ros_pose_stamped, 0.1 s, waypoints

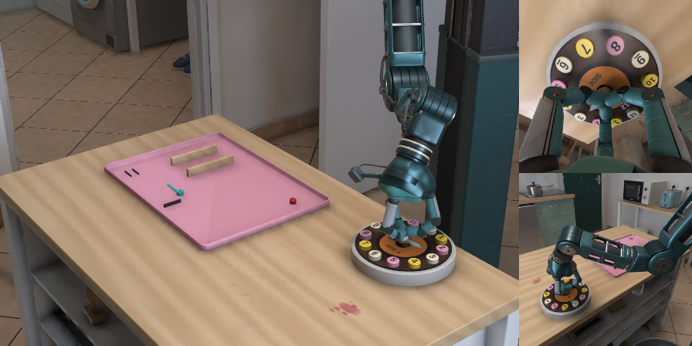R 201 456 44, 0 0 -100, -79 -61 0, 0, tips 0 -9 133, 6 3 133, -7 4 132. Base. Camera 684 1746 860, -15 -88 -45, -98 18 -2
pose: {position: {x: 0.2009, y: 0.4559, z: 0.0445}, orientation: {x: -0.897, y: 0.441, z: -0.001, w: 0.002}}
gripper: {position: 0.0000}
thumb: {thumb_x: 0.0000, thumb_y: -0.0090, thumb_z: 0.1327}
index: {index_x: 0.0060, index_y: 0.0035, index_z: 0.1327}
middle: {middle_x: -0.0074, middle_y: 0.0043, middle_z: 0.1325}
base: {forward: 0.0000, left: 0.0000, turn_left: 0.000}

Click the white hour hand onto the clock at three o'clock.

pose: {position: {x: 0.2004, y: 0.4569, z: 0.0554}, orientation: {x: -0.898, y: 0.441, z: -0.001, w: 0.000}}
thumb: {thumb_x: 0.0000, thumb_y: -0.0100, thumb_z: 0.1341}
index: {index_x: 0.0058, index_y: 0.0034, index_z: 0.1331}
middle: {middle_x: -0.0060, middle_y: 0.0041, middle_z: 0.1328}
base: {forward: -0.0008, left: 0.0000, turn_left: 0.000}
